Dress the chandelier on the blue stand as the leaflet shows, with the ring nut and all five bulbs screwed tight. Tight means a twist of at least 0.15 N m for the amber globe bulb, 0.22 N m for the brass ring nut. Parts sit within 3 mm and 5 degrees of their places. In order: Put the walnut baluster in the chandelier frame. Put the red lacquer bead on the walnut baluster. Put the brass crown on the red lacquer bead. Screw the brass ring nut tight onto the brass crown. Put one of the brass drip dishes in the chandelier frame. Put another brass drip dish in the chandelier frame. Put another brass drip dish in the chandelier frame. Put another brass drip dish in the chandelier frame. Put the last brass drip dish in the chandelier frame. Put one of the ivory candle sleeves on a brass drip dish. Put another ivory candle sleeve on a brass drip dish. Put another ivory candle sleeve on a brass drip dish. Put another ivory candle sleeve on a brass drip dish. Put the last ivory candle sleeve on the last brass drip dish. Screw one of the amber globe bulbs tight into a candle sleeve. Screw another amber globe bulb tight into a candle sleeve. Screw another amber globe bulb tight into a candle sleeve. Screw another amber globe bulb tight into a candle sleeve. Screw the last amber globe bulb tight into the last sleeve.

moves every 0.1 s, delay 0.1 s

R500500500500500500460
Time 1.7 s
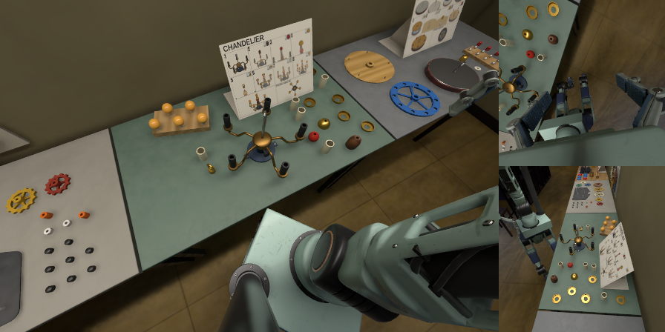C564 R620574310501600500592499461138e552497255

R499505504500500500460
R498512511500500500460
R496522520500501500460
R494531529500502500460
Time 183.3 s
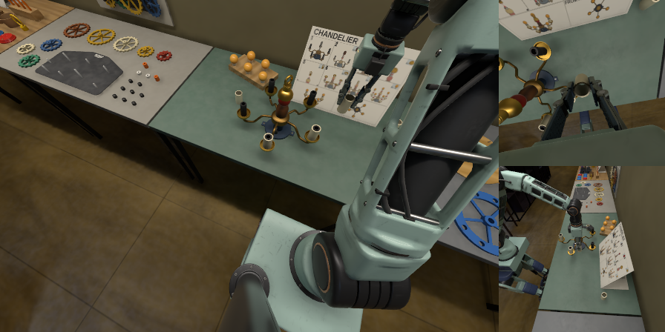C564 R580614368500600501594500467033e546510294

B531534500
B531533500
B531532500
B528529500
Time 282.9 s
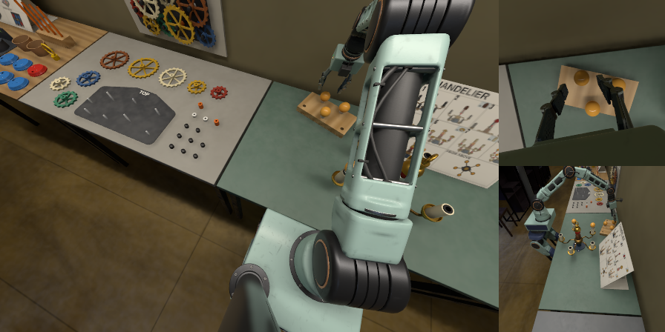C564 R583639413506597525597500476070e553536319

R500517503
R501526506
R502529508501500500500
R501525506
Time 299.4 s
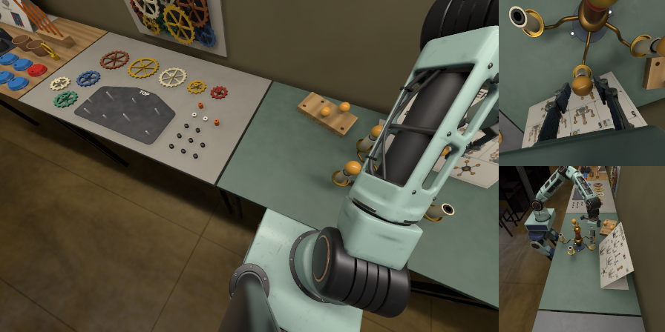C564 R650625328500600500410500545056e568530311

R500499500500445500500
R500500500500445500500
R500500499500445500500
R500500500500444500500
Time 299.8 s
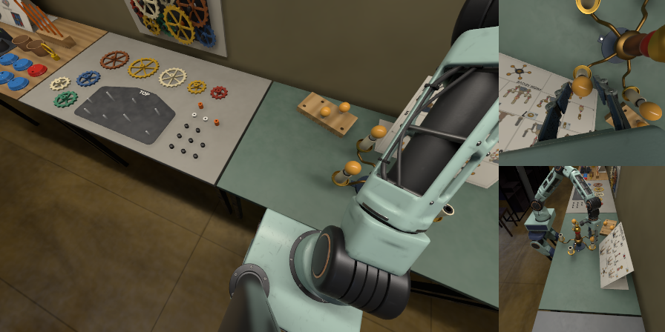C564 R650625328500600500407500463056e571525306

R500500500501445500500
R500500500501444500500e507493488
R500500500500446500500
R499500501500446500500
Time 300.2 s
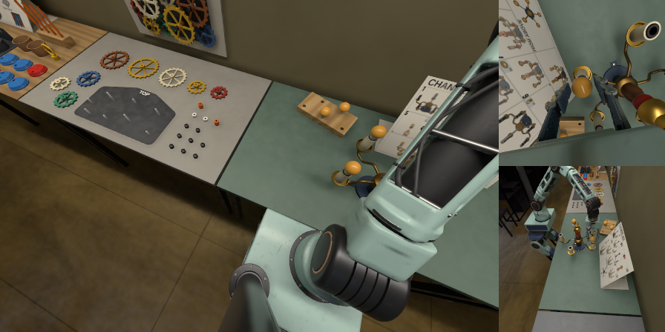C564 R650625328500600500465501406056e574521300

R500499500500444500500
R500500499500445500500
R500500500500445500500
R500500500500445500500
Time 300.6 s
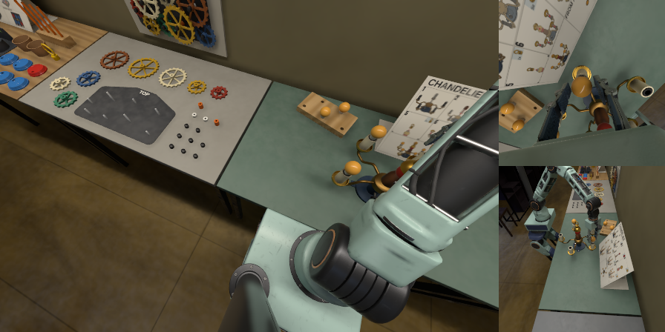C564 R650625328500600500546500411056e578519294

R500500500500445500500
R500500500500445500500
R500500500500444500500
R500500500501445500500
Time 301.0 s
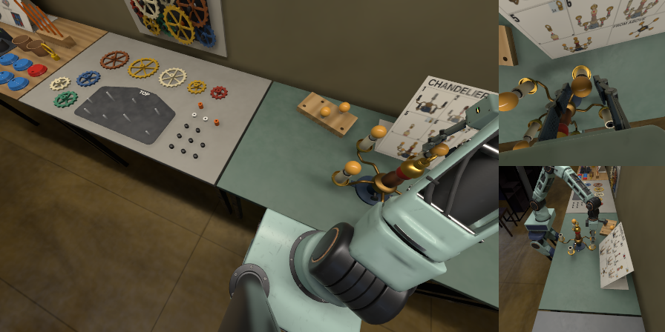C564 R650625328500600500597500475056e582517288

R500500500501445500500
R500500500500446500500e505499492
R499500500500445500500
R500500500500445500500
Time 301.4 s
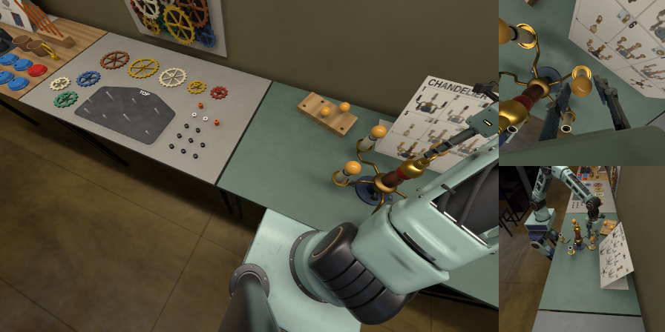C564 R650625328500600500584500555056e585516284

R500500500500444500500
R500500500500444500500
R500500500501445500500
R500500500501450500500
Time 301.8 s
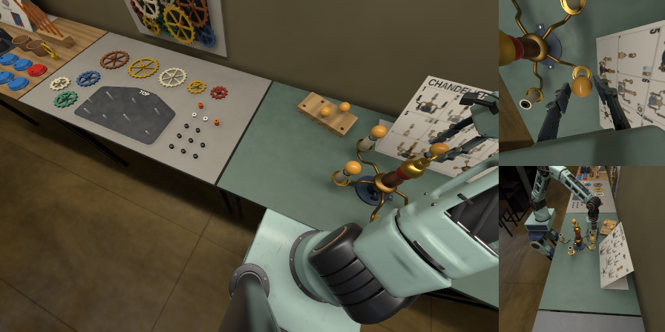C564 R650625328500600500514500599056e588516279

R500500500500469500500
R500500500500488500500
hold
hold
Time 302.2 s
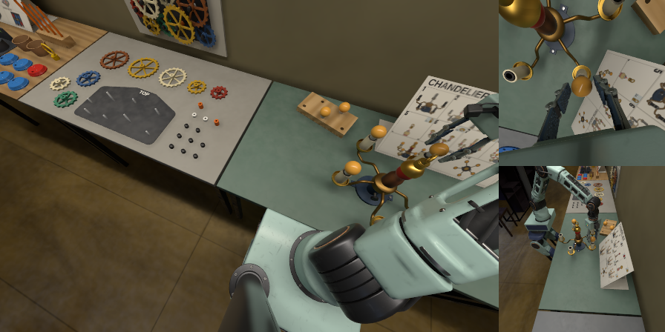C564 R650625328500600500475500597056e591516276

R500500500500501500483
hold
hold
hold
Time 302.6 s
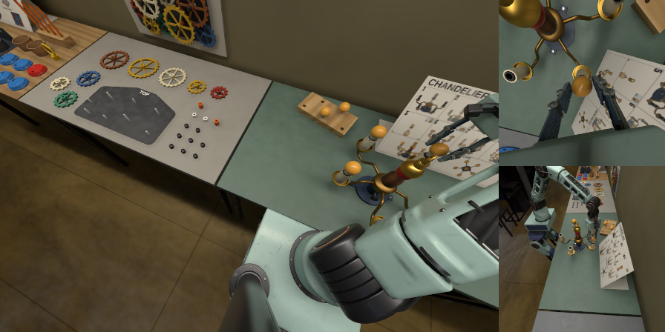C564 R650625328500600500476500597050e591516276

hold
hold
R500500500500504500495
R500500500500523500500
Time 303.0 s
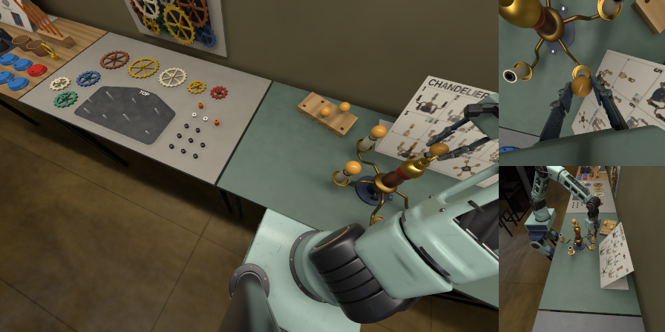C564 R650625328500600500476500597043e591516276

R500501500500544500500
R500501500500553500500
R500501500500555500500
R500501500500555500500
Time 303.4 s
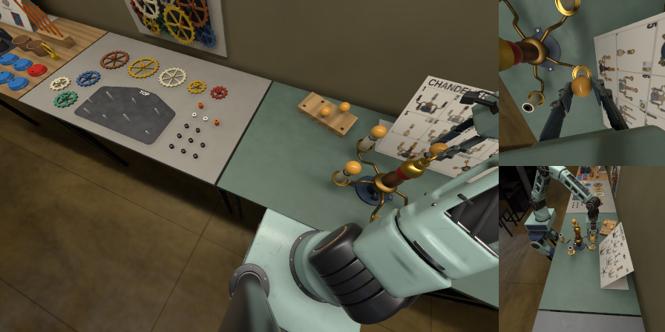C564 R650625328500600500540499592042e588516279

R500501500500556500500e490501514
R500501500499555500500
R500501500499555500500
R500501500500555500500
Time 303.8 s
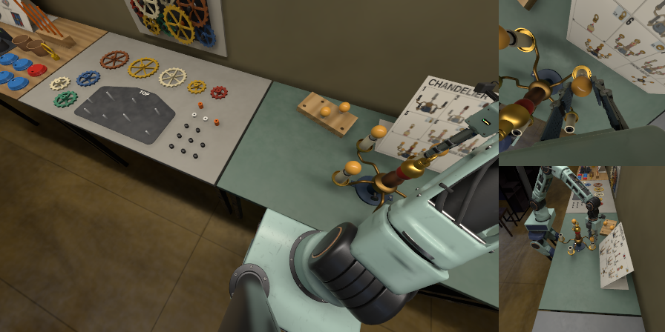C564 R650625328501600500595499531043e584516284

R500501500500555500500
R500501500500556501500
R500501500500555501500
R500501500500555501500
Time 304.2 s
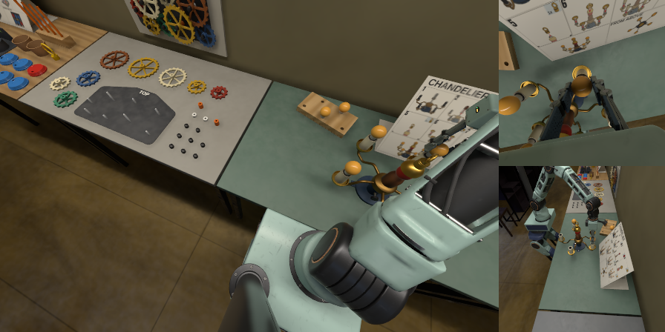C564 R650625328501600500587500451042e581517289

R500501500500556501500
R500501500500555501500
R500501500500556500500e491506515
R500501500500556500500
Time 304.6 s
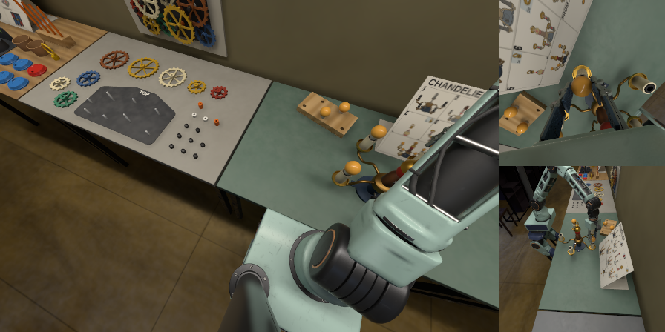C564 R650625328500600500522500402042e578519294

R500500500500555500500
R500500500500555500500
R500500500500555500500
R500500500500556500500
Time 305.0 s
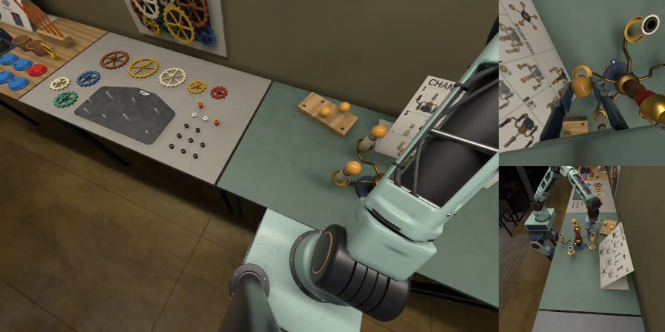C564 R650625328500600500442500419042e574521300

R500500500500555500500e491510516
R500500500500555500500
R500500500500555500500
R500500500500556500500
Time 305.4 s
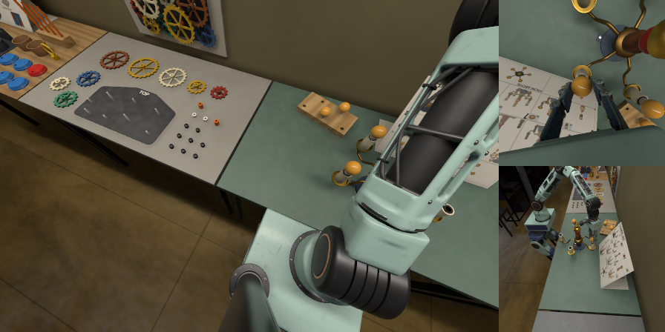C564 R650625328500600501401500489042e570525306

R500500500499556500500
R500500500500556501500
R500500500500555501500e494515515
R500500500500555501500
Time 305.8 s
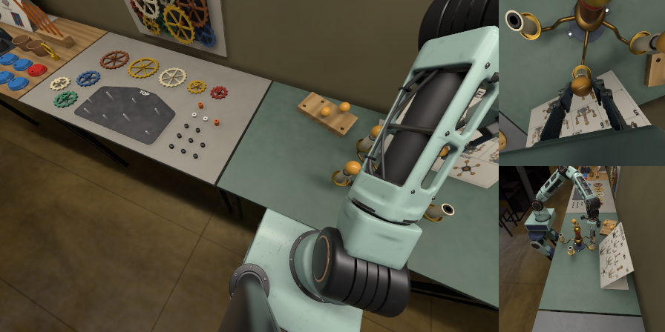C564 R650626328501600500425500567043e567530311

R500500500500552501500
R500500500500532500500
hold
hold
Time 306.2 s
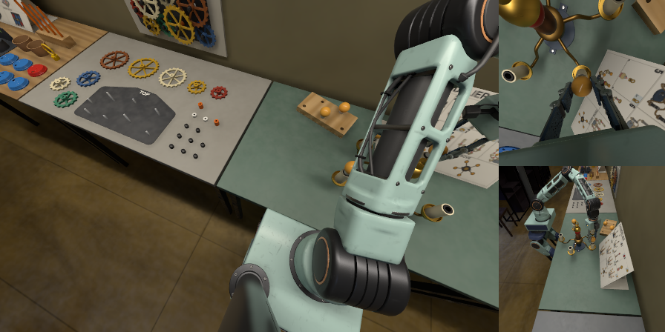C564 R650626328500600500476500597042e565536317

hold
R500500500500500500514
hold
hold
hold
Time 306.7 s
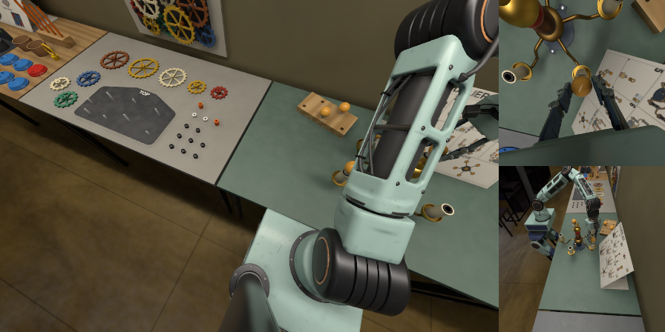C564 R650626328500600500476500597048e565536317

R500500500500488500500
R500500500500465500500
R500500499500450500500e504489490
R500500499500446500500
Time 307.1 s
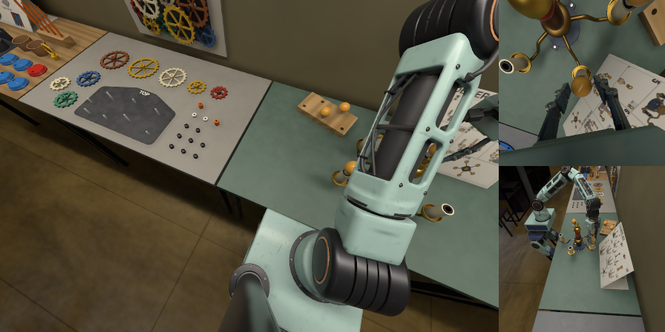C564 R650626328500600500462500592057e566534315

R500500500500445500500
R500500500500444500500
R500500500500444500500
R500500500500445500500
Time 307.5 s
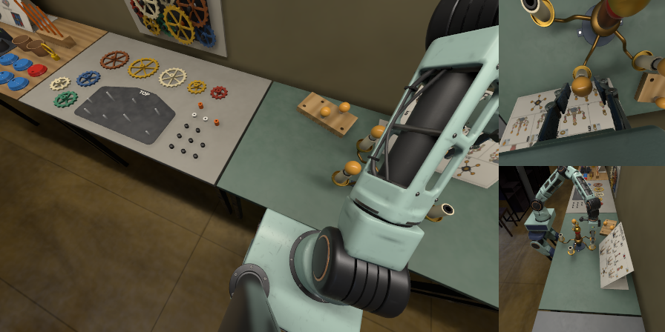C564 R650626328500600500403500525057e569528309

R500499500501445500500
R500500500501445500500e506491488
R500500500500446500500
R500500501500445500500
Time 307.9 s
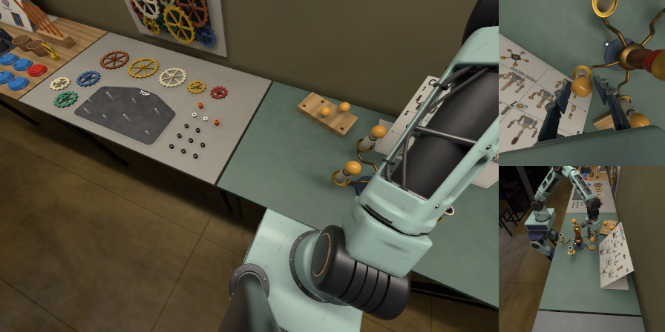C564 R650626328500600500417500444057e572524304

R500500500500445500500
R500500500500445500500
R499500500500445500500
R500499500501445500500
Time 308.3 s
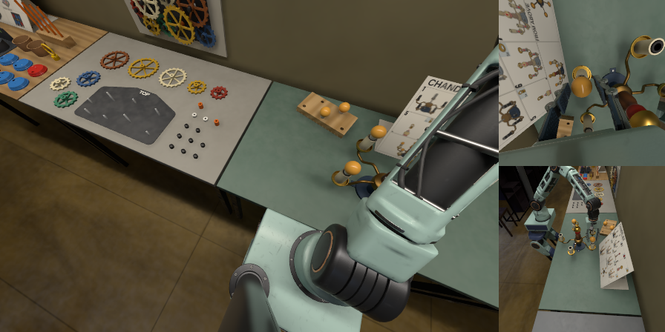C564 R650626328500600500485500401057e576521298

R500500499501445500500
R500500500500445500500
R500500500500445500500
R500500501500445500500e506498490
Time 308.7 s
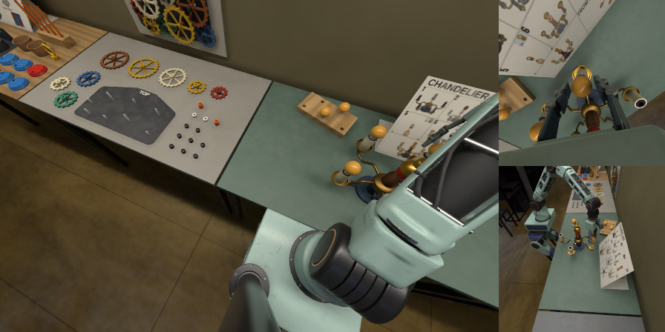C564 R650626328500600500564500423057e579518292

R500500500500445500500
R500500501500445500500
R501500499500445500500
R500500499501445500500
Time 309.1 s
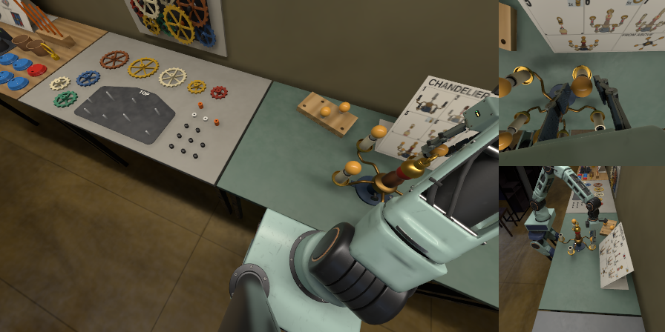C564 R650626328500600500600500496057e583517287

R499500500501444500500
R500500500500445500500
R500500501500445500500
R500500501500445500500
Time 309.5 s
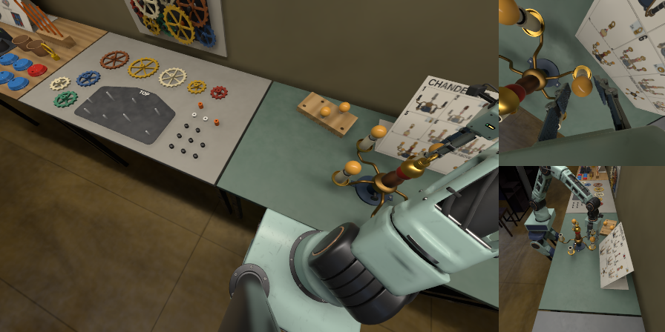C564 R650626328500600500570500571057e587516282

R500500500500445500500e506500492
R500500500501445500500
R500500500501456500500
R500500499500479500500
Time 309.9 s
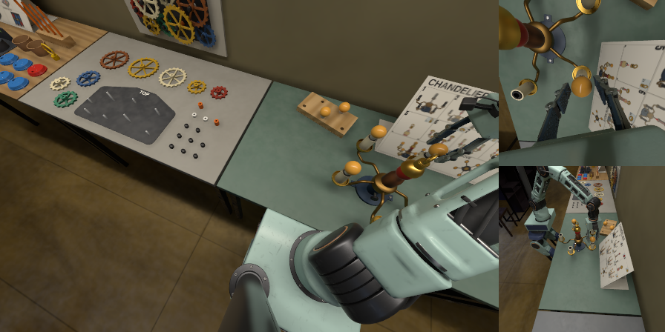C564 R650626328500600500494500600057e590516277

hold
hold
hold
R500500500500501500482
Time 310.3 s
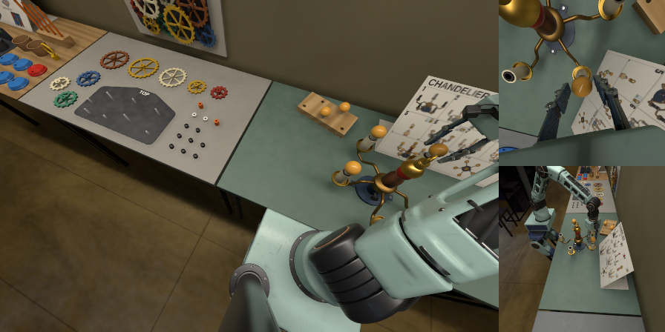C564 R650626328500600500475500597057e591516276

hold
hold
hold
hold
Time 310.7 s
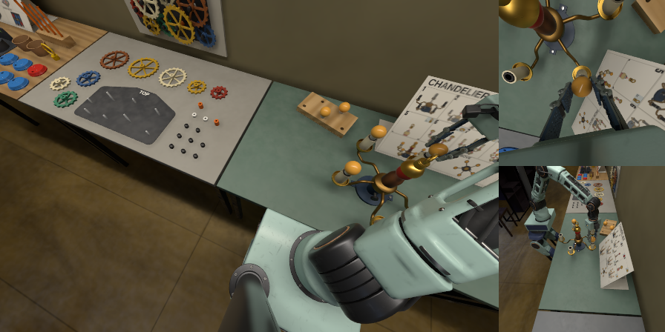C564 R650626328500600500476500597043e591516276

hold
R500500500500512500495
R500500500500534500500
R500500500500550500500
R500500500500555500500
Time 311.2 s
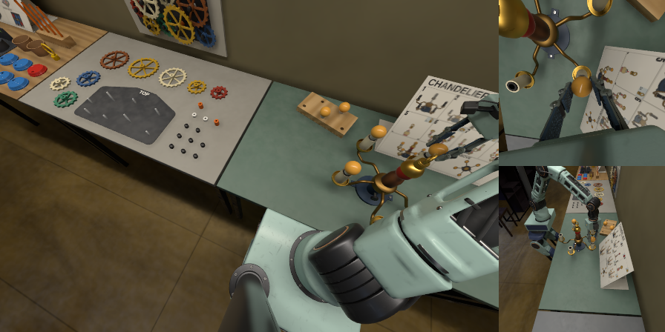C564 R650626328500600500499500600042e590516278

R500500500500556500500
R500500500500556500500
R500500500500555500500
R500500500500555500500
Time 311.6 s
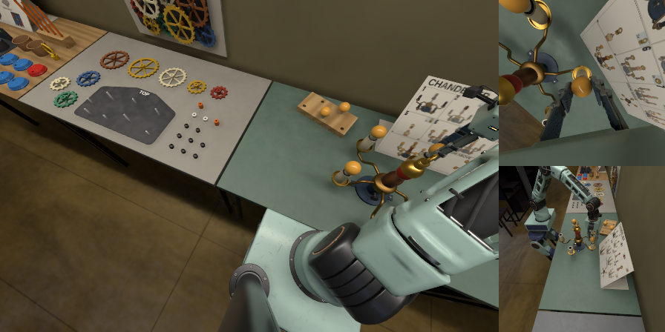C564 R650626328500600500574499567042e586516282

R500500500500555500500e491502514
R500500500500555500500
R500500500499555500500
R500500500500555501500
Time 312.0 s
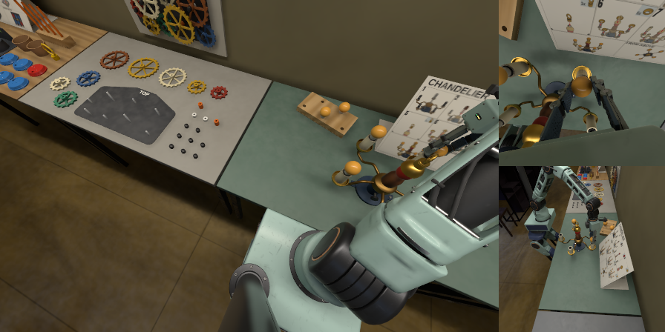C564 R650626328501600501600499490042e582517287

R500500500500555501500
R500500500500555501500
R500500500500555500500
R500500500500556500500
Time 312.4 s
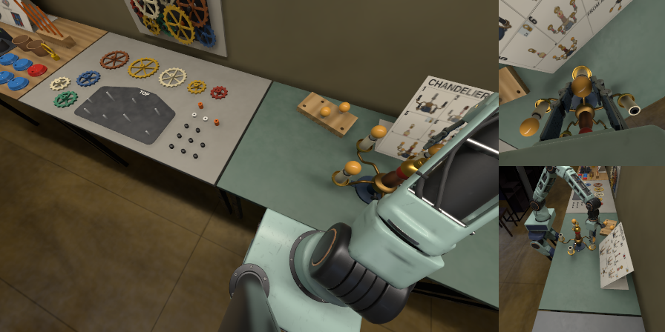C564 R650626328500600500560500420042e579518292

R500500500500555500500e491506515
R500500500500555500500
R500500500500555500500
R500500500500555500500
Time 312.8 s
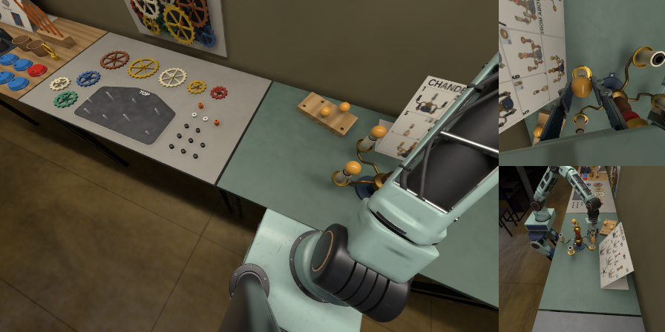C564 R650626328500600500479500402042e575521298

R500500500500556500500
R500500500500555500500
R500500500500555500500e491511516
R500500500500555500500
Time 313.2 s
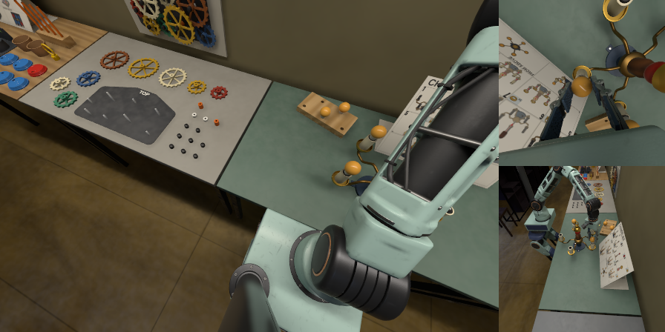C564 R650626328500600500414500450042e572524304

R500500500500555500500
R500500500500555500500
R500500500500555501500
R500500500500555501500
